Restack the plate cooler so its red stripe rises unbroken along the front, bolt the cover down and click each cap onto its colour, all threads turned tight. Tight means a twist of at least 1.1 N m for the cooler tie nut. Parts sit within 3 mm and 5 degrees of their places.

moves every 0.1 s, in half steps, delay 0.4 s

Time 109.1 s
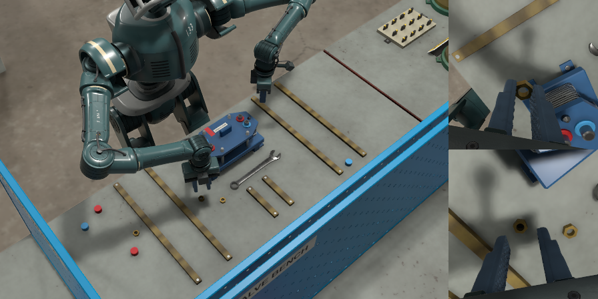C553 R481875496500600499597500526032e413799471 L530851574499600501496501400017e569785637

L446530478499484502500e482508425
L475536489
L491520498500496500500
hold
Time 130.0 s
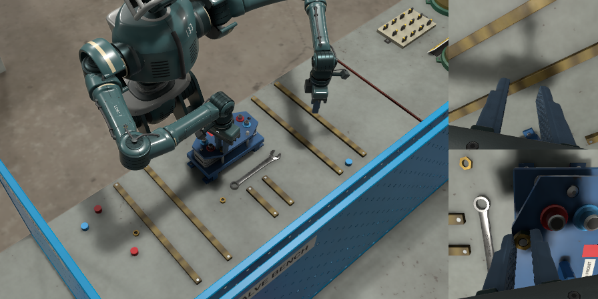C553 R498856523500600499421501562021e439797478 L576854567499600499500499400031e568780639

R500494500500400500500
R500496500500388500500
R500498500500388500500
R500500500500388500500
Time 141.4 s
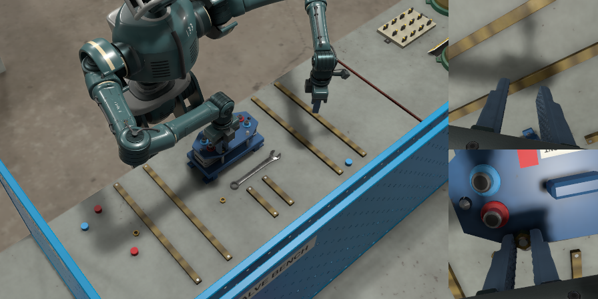C553 R498856523501600499581500558017e439791478 L576853567499600499499499400031e568779639

R500500500500612500500
R500500500500612500500
R500500500500614500500
R500500500500614500500
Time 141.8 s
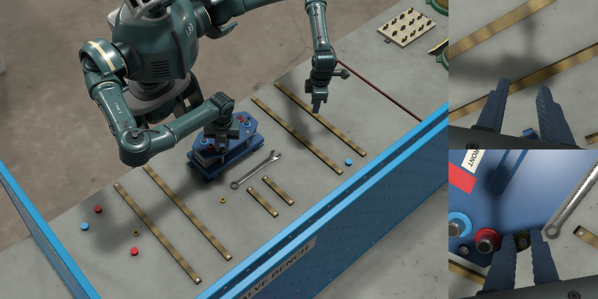C553 R498856523500600499598499482017e439793478 L576854567499600499500499400031e568779639

R500500500500612500500
R500500500501614498500
R500500500501614498500
R500500500500612500500
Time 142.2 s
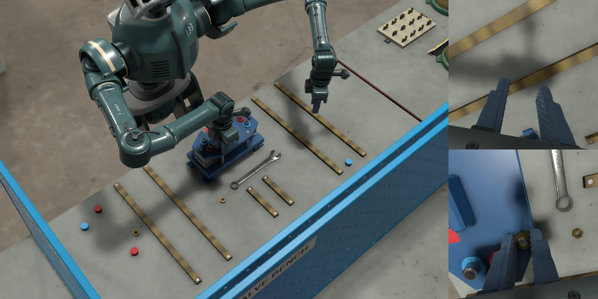C553 R498856523500600499555499416017e439794478 L576854567498600499500499400031e568779639

R500500500500612500500
R500500500500614500500
R500500500500614500500
R500500500500612500500
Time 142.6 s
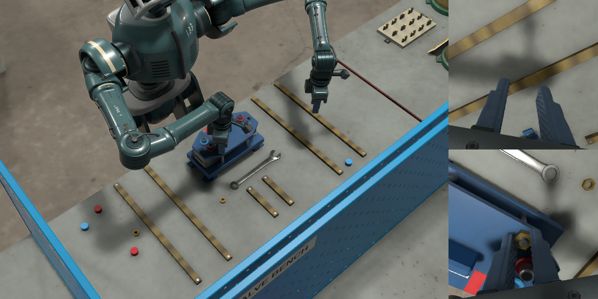C553 R498856523500600499478499403017e439796478 L576854567498600499500499400031e568779639

R500500500501612498500
R500500500501612498500e497506500
R500500500500614500500
R500500500500614500500
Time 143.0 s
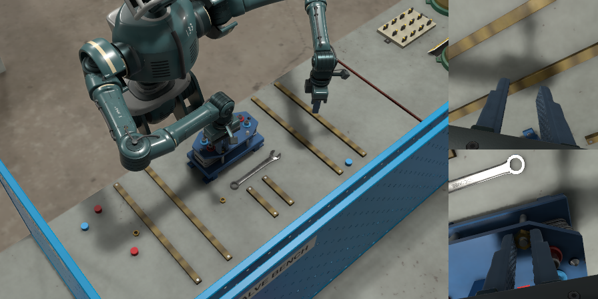C553 R498856523500600499414499449017e438798478 L576854567498600499500499400031e568779639

R500500500500606500500
R500500500500568500500
R500500500500528500500
hold
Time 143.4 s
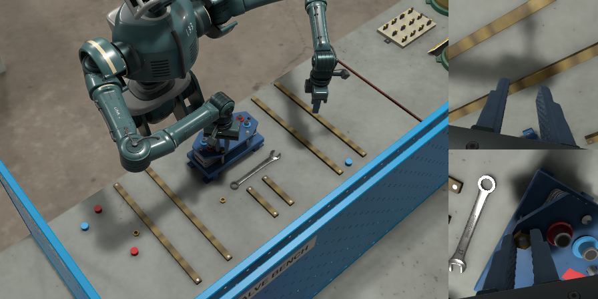C553 R498856523500600499403500526017e438800478 L576854567498600499500499400031e568779639

hold
R500500500500498500510
R500498500500498500503
hold
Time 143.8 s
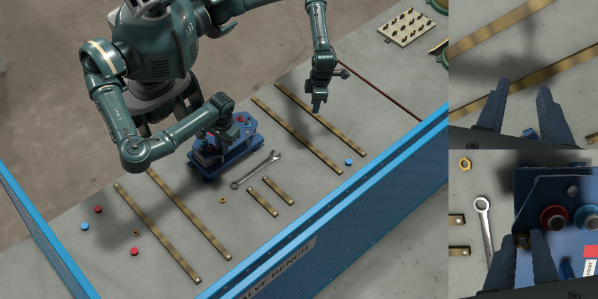C553 R498856523500600499422501562017e438802478 L576854567498600499500499400031e568779639

R500494500
R500492500500492500505
R500492500500456500500
R500498500500416500500
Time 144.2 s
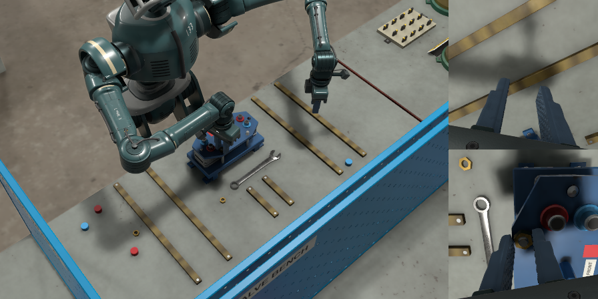C553 R498856523500600499421501562020e438802478 L576854567498600499500499400031e568779639

R500500500500392500500
R500500500500386500500
R500500500500386500500e500486497
R500502500500388500500
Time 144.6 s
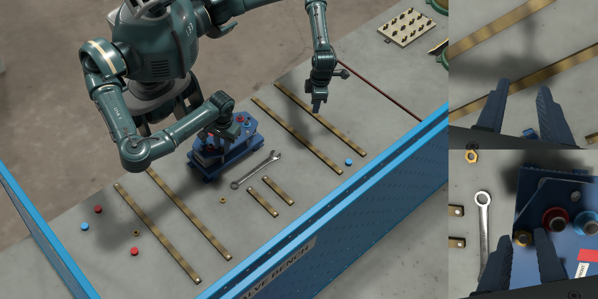C553 R498855523500600499411500545025e438801478 L576854567498600499500499400031e568779639

R500500500500388500500
R500498500500386500500
R500500500500386500500
R500502500500386500500
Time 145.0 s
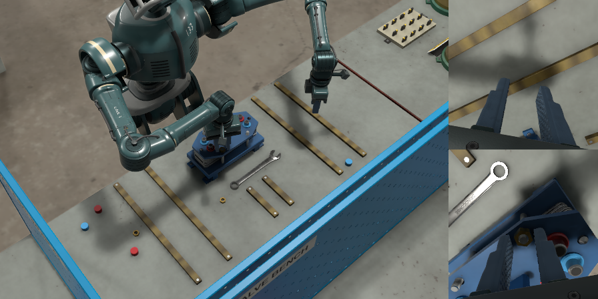C553 R498855523500600499406500467025e438799478 L576854567499600499500499400031e568779639

R500500500500388500500
R500500500500388500500
R500500500500386500500e498488499
R500500500500386500500 Le500500500
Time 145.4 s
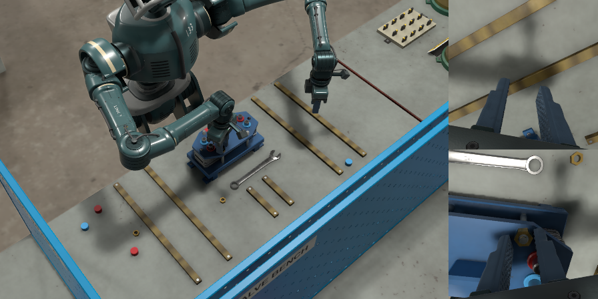C553 R498855523500600499458499409025e438797478 L576854567498600499500499400031e568779639

R500500500500386500500
R499502502500386500500
R500498500500386500500
R500500500500388500500e498490499
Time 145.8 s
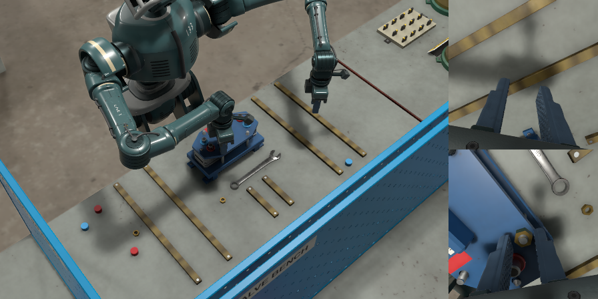C553 R498855523500600499537499407025e439796478 L576853567498600499500499400031e568779639

R501500498500388500500
R500500500500388500500
R500504500500386500500
R500504500500386500500
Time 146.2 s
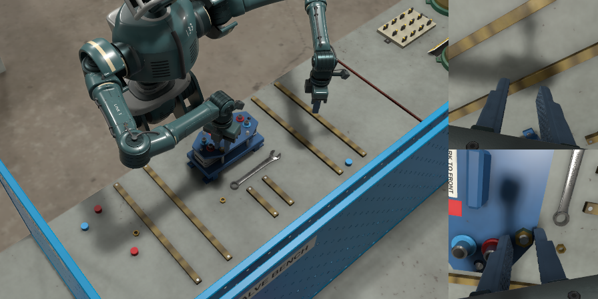C553 R497855523500600499593500462025e439795478 L576854567498600499500499400031e568779639

R500504500500388500500
R500504500500388500500
R500504500500386500500
R500504500500394500500
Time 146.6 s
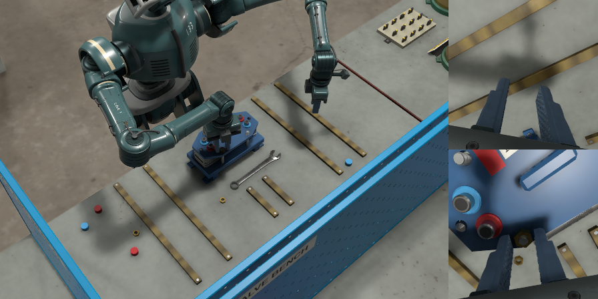C553 R498855523500600499591500540025e439793478 L576854567498600499500499400031e568778639

R500502500500432500500
hold
hold
R500500500500500500475
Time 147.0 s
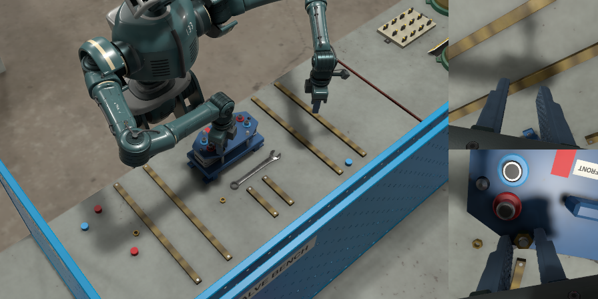C553 R498856523500600499534501594025e439793478 L576854567498600499500499400031e568778639

hold
hold
hold
R500500500500508500500
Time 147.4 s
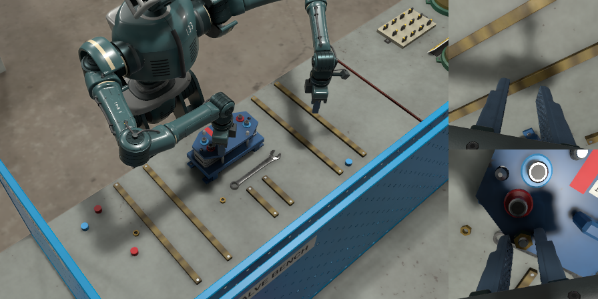C553 R498856523500600499515501599025e439792478 L576854567498600499500499400031e568778639

R500500500500544500500
R500500500500586500500
R500500500500608500500
R500500500500612500500e498500499
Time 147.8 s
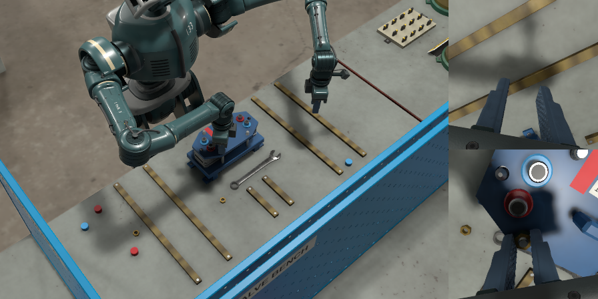C553 R498856523500600499515501599017e439792478 L576854567498600499500499400031e568778639

R500500500500612500500
R500500500500614500500
R500500500500614500500
R500500500500614500500
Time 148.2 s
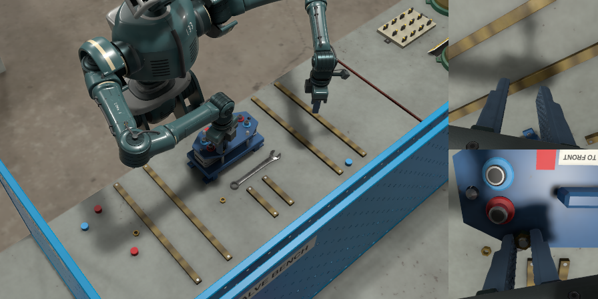C553 R498857523500600499568500574017e439794478 L576854567498600499500499400031e568778639

R500500500500614500500
R500500500500614500500
R500500500500612500500e498502499
R500500500500612500500
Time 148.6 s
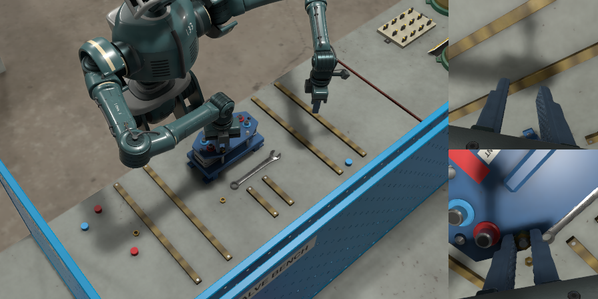C553 R498857523500600499600500502017e439794478 L576854567498600499500499400031e568778639

R500500500500614500500
R500500500500614500500
R500500500500612500500
R500500500500612500500
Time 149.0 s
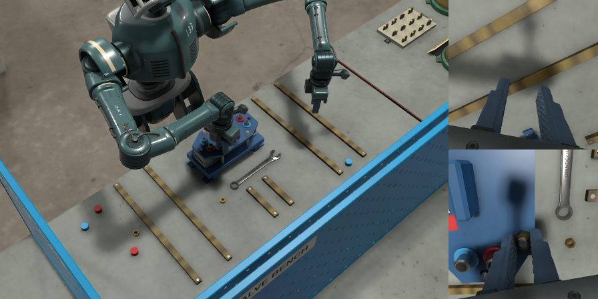C553 R498857523500600499571499429017e439796478 L576854567499600499500499400031e568779639

R500500500500614500500
R500500500500614500500
R500500500500612500500e500504500
R500500500500612500500
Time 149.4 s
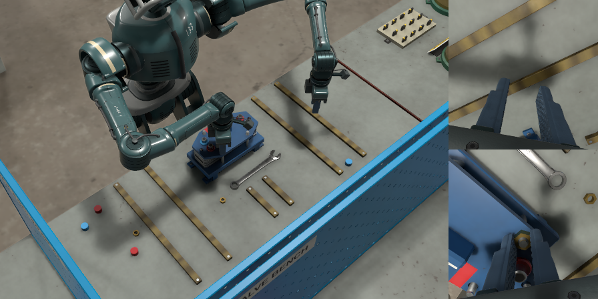C553 R498857523500600499498499400017e439797478 L576854567498600499500499400031e568779639

R500500500500614500500
R500500500500614500500
R500500500500614500500
R500500500500612500500
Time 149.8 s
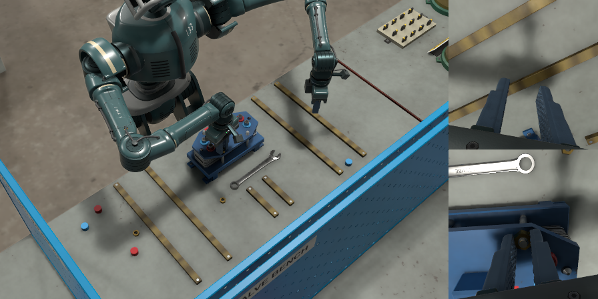C553 R498857523500600499426499432017e438799478 L576854567498600499500499400031e568779639

R500500500500612500500
R500500500500606500500
R500500500500570500500
hold
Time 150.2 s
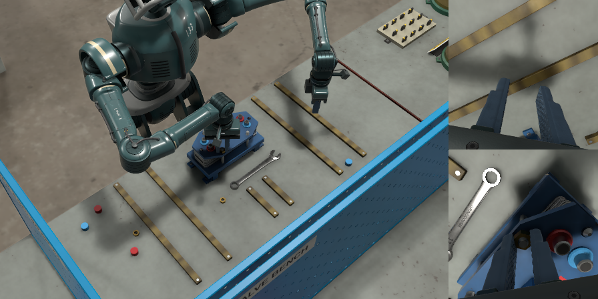C553 R498857523500600499400500506017e438801478 L576854567498600499500499400031e568779639

hold
hold
R500498500500500500510
R500498500500500500503
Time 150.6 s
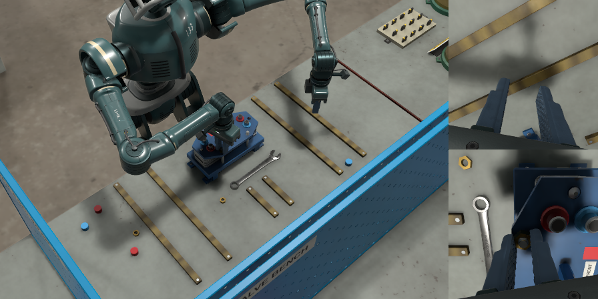C553 R497857523500600499421500562017e438804478 L576854567498600499500499400031e568779639

R500496500
R500492500
R500490500500476500505
R500494500500432500500
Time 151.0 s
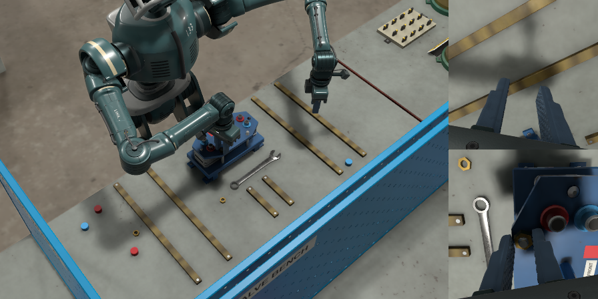C553 R498857523500600499422500562025e438804478 L576854567498600499500499400031e568779639

R500500500500400500500e500484497
R500500500500390500500
R500500500500388500500
R500500500500386500500
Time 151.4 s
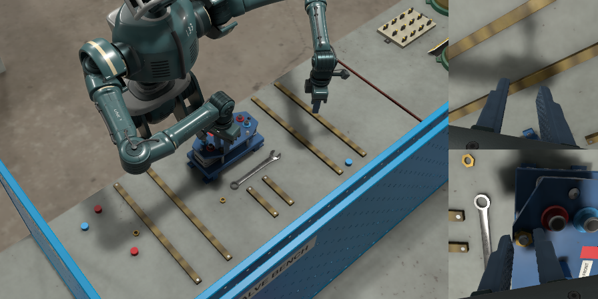C553 R498855523500600499415500552025e438803478 L576854567498600499500499400031e568779639

R500500500500386500500
R500500500500388500500
R500500500500386500500
R500500500500388500500
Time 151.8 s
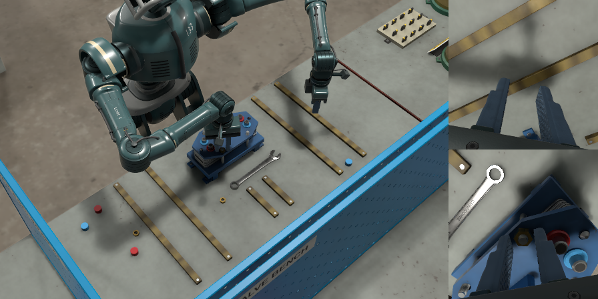C553 R498855523500600499403500477025e438800478 L576854567499600499500499400031e568779639

R500500500500386500500
R500500500500386500500
R500500500500388500500
R500500500500386500500
